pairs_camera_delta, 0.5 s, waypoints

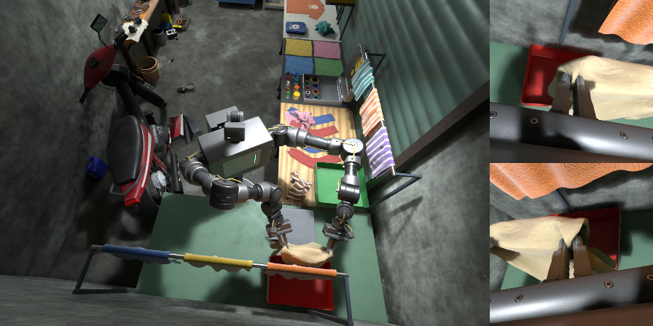R 187 389 1078, 32 93 17, -95 31 10, 7. L 391 407 1071, -26 95 20, -96 -26 -1, 7. Base. Camera 2278, 2 -48 -88

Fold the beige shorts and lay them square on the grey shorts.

R: position x=-6 y=+63 z=+30 rotation rx=-0.3 ry=+0.2 rz=-0.2 grip=-3 | L: position x=-5 y=+62 z=+30 rotation rx=-0.2 ry=+0.0 rz=-0.2 grip=+1 | base forward=+0 left=+0 turn_left=+0.0
